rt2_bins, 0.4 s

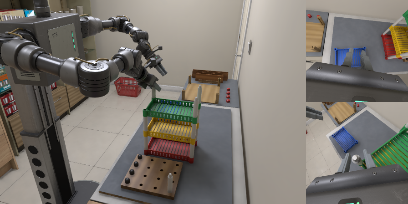R 554 83 319, 36 61 -71, 86 -50 0, 38. L 545 382 292, 68 -18 -71, -26 -96 -1, 24. Base. Camera 788 -986 781, -20 87 -45, 98 22 -1

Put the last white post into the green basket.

0 123 118 139 128 128 127 166 128 128 128 128 128 128 200 128 128 128
